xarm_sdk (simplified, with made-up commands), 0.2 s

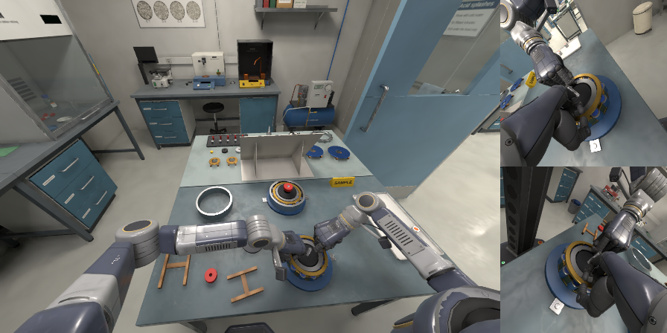R 357 -289 50, -7 7 -100, -18 98 8, 0, tips 18 36 106, 20 55 108, 7 45 63, -10 43 56, -22 41 51. L 335 -168 52, -6 -3 -100, -18 98 -2, 0, tips 17 -37 106, 18 -57 108, 6 -45 62, -10 -43 56, -22 -42 51. Base. Camera 118 -8 683, 75 -6 -66, -8 -100 0
right.set_servo_cartesian([357.2, -289.0, 50.3, 175.5, -3.4, -169.5])
right.set_gripper_position(0)
right.move_thumb(17.6, 36.3, 106.1)
right.move_index(19.7, 55.4, 108.3)
right.move_middle(6.7, 44.8, 63.1)
right.move_ring(-10.2, 42.9, 56.1)
right.move_little(-21.7, 41.4, 50.7)
left.set_servo_cartesian([335.2, -168.3, 51.8, -178.7, -3.5, -169.8])
left.set_gripper_position(0)
left.move_thumb(17.4, -36.7, 105.8)
left.move_index(18.4, -57.2, 108.1)
left.move_middle(6.4, -45.3, 62.4)
left.move_ring(-10.0, -43.0, 55.7)
left.move_little(-21.8, -41.6, 51.3)
base.move(0.0, 0.0, 0.0)

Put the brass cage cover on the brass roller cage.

right.set_servo_cartesian([358.2, -289.9, 50.5, 175.6, -3.4, -169.5])
right.move_thumb(17.6, 38.3, 105.1)
right.move_index(19.7, 52.4, 106.3)
right.move_middle(6.8, 44.9, 63.1)
right.move_ring(-10.4, 43.2, 56.0)
right.move_little(-21.0, 40.6, 51.2)
left.set_servo_cartesian([335.4, -167.1, 52.2, -178.7, -3.6, -169.7])
left.move_thumb(17.3, -37.7, 104.8)
left.move_index(18.4, -54.2, 106.2)
left.move_middle(6.5, -45.3, 62.4)
left.move_ring(-10.1, -43.2, 55.3)
left.move_little(-21.2, -40.8, 51.9)
base.move(-0.1, -0.2, 0.0)
